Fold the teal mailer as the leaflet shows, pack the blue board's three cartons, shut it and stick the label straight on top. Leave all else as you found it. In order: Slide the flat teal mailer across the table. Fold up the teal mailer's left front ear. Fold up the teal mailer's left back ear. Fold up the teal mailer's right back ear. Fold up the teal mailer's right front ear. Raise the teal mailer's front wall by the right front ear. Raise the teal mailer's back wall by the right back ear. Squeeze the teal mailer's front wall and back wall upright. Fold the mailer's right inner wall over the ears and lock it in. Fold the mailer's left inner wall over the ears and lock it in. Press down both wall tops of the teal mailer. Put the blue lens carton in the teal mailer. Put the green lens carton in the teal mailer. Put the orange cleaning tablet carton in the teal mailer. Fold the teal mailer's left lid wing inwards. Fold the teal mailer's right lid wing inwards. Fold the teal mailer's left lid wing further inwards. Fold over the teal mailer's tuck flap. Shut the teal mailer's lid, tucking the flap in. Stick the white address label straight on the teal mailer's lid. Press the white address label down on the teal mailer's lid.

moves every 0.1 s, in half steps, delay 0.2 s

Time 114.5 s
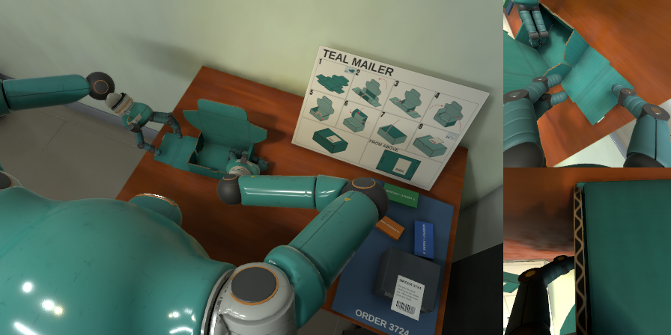C562 R497719373518564574404497526004t500488630i512510629m488509630e555656310 L436710382558577476420551470063t500543642i512460642m488464636e339641363

L490496498530522503500t500489500i500507500m500508498
L488496499528522502500t500501501i500501498m500499500
L488496497528520502500t500501499i500500499m500499500
L488496497530520503500t500497498i500503498m500502499
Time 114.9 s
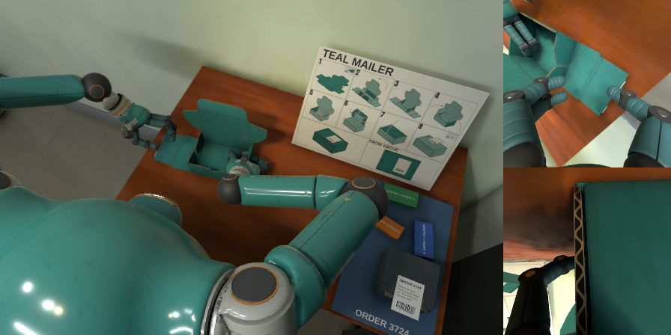C562 R497719373518564574404497526004t500488630i512510629m488509630e555656310 L434709382553583485416553495050t500533637i512465639m488468635e337638362

L488496497530520503500t500502497i500499498m500498500
L490498498530520503500t500502498
L490500498530520503500i500497499
L493502496528520502500
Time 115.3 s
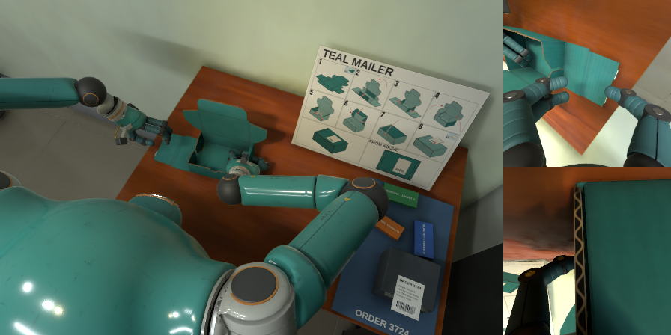C562 R497719373518564574404497526004t500488630i512510629m488509630e555656310 L431707381550587496415550519051t500534636i512466636m488467635e335634360

L497514495522516503500
L501524496514510503500
L502518499508506502500
L502506500
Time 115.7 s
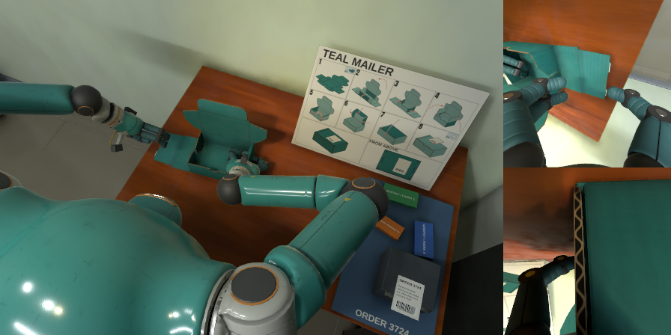C562 R497719373518564574404497526004t500488630i512510629m488509630e555656310 L430709380548588506418542539056t500537634i512464636m488465635e334635359

hold
hold
R502516499510502500500 L500510498500498500500t500497498i500504495m500504495
R504516499511502505500 L497520495500496500500t500494495i500505495m500505495
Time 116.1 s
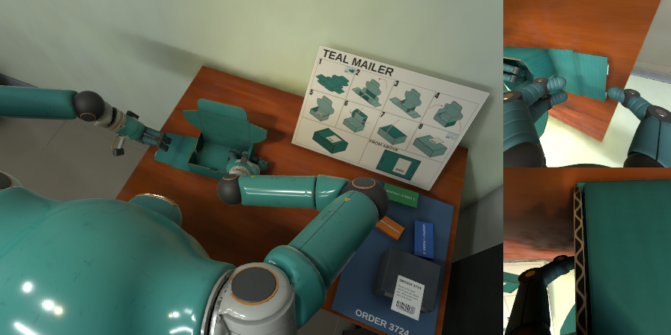C562 R497719373518564574404497526004t500488630i512510629m488509630e555656310 L430710380548588508419541542056t500537634i512464636m488465635e334635359

R505516497513500507500 L496526493500494500500i500505496
R505516497512500509500 L496526493500494500500t500497499i500502501m500501501e500508498
R505518497512500509500 L497524493500496500500t500502500i500501500m500501500
R504518499513502505500 L497520495500496500500t500501502i500503499m500503499
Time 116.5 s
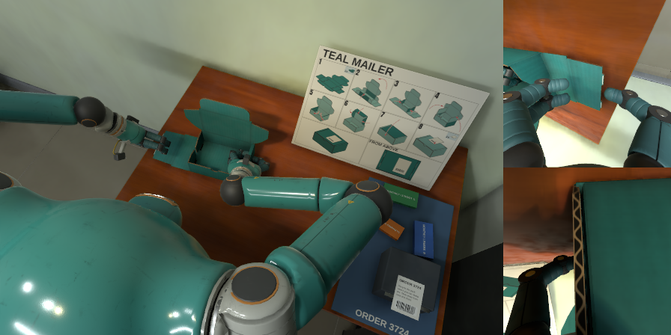C562 R498719373514564576404490526004t500488630i512510629m488509630e557656307 L429715379547588509417541539045t500531630i512469631m488469631e334638359

Lt500494500i500508496m500508496
R502518499509502498500 L500504500t500500499i500500499m500500499
Lt500499498
hold
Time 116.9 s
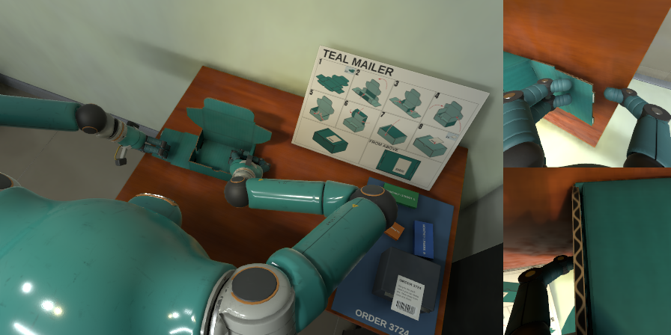C562 R498719373511564576405486526004t500488630i512510629m488509630e558656305 L429718378547588510417541537039t500529631i512474629m488474629e334639358

R502516499 Lt500500499m500498501
hold
hold
L500500502
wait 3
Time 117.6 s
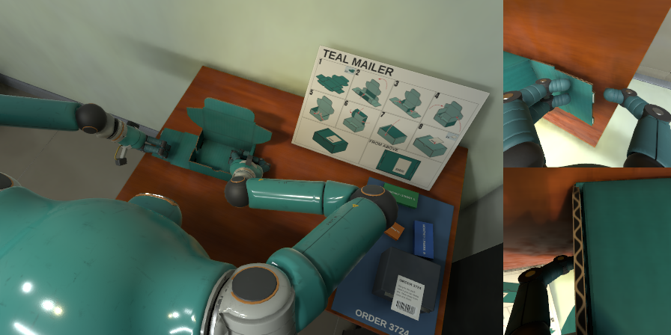C562 R498719372511563576405485526004t500488630i512510629m488509630e558656305 L429718378547588510417541537044t500531629i512470630m488470631e334639358

L513502497
L522502493
L528502492
L527500492
L527502492
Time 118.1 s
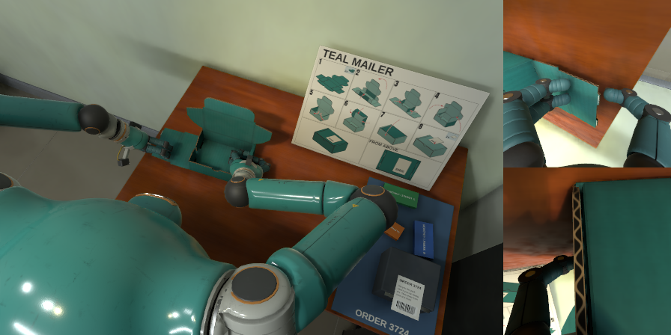C562 R498719372511563576405485526004t500488630i512510629m488509630e558656305 L432718377547588510417541537044t500531629i512470630m488470631e336642360

L525500491
R502518499508502494500 L518494494509500498500
R502516499507502489500 L511484496515498497500
R500516500506502485500 L513468495515496506500
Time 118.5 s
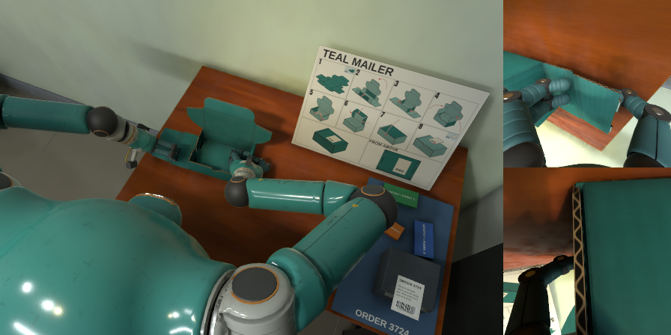C562 R498719372511564576405486526004t500488630i512510629m488509630e558656306 L437718375547587511417541537044t500531629i512470630m488470631e339645361

R500516500506502485500 L526450494511494515500
R500518500506500485500 L539442491510494521500
R500518500505502487500 L548444488508494520500
R502518500507502489500 L555454486506494520500
